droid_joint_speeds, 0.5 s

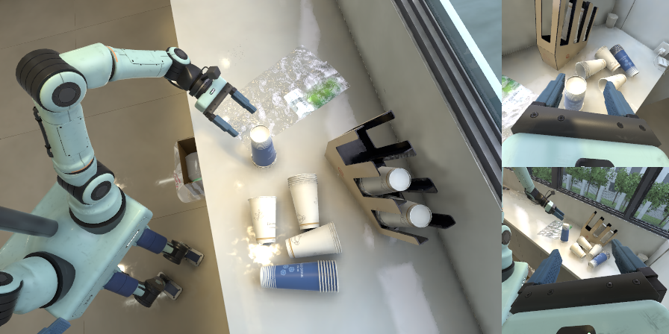R joints -8 -17 -13 129 65 69 38, 265 -70 396, 23 96 -16, 89 -14 43, 94. L joints 85 -4 6 119 76 65 49, 229 519 241, 87 -4 -49, -4 -100 0, 73. Torso joints 321. Camera 545 213 1009, -27 25 -93, 84 53 -10

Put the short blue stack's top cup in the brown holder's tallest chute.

[0.00, 0.00, 0.00, 0.00, 0.00, 0.00, 0.00, 0.00, -0.02, 0.09, 0.01, -0.05, 0.02, -0.04, -0.03, 0.22, 0.000]
